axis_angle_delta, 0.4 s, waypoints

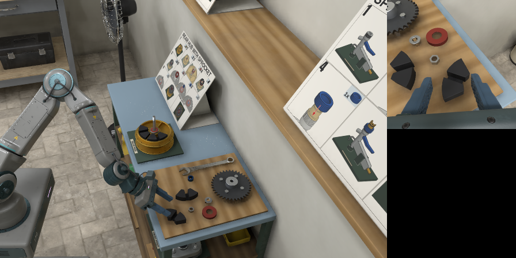R 624 10 901, 76 -9 -65, -12 -99 0, 56. Base. Camera 639 -905 2067, 5 75 -66, 100 -3 4

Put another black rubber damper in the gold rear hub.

position: 0.8 -0.1 -3.0; rotation: -0.04 0.22 -0.97 0.5
base: 0.0 0.0 0.0
